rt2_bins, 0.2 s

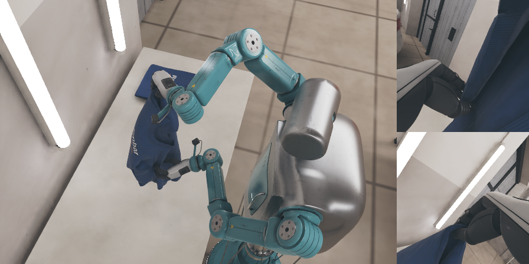R 499 -129 828, 35 -37 -86, 46 -74 50, 0, tips 15 38 125, 22 50 126, 4 47 125. L 498 -78 433, 85 -35 -40, -38 -92 0, 16, tips 15 -30 125, 21 -60 126, 4 -61 125. Base. Camera 270 615 1726, 6 -56 -83, -98 -17 4

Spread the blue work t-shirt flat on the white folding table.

0 128 128 128 128 128 128 255 128 128 128 128 128 128 128 128 128 128 128 128 128 128 128 240 128 125 128 128 131 128 128 130 128 128 128 128
